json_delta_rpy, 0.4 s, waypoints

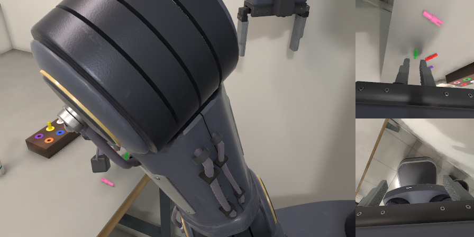R 377 5 199, 0 0 -100, 0 -100 0, 110. L 320 327 38, 47 -17 -86, 34 94 0, 20. Camera -231 340 474, 80 -18 -57, -22 -97 0

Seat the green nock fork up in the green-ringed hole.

{"right": {"position": {"x": 0.0, "y": -0.1, "z": 0.0}}, "left": {"position": {"x": 0.8, "y": -0.1, "z": -22.8}, "rotation": {"roll": 0.0, "pitch": 0.1, "yaw": 0.0}}}
